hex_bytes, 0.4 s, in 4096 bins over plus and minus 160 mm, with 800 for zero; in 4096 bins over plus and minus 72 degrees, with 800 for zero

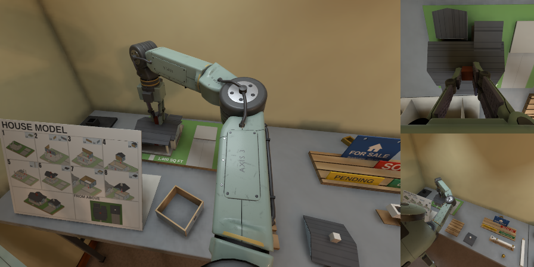R -174 422 564, -1 100 0, 98 1 -18, 21. Base. Camera 1317, 0 67 74, 100 0 0

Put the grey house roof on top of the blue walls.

7FA80685380380E800FF1800800800
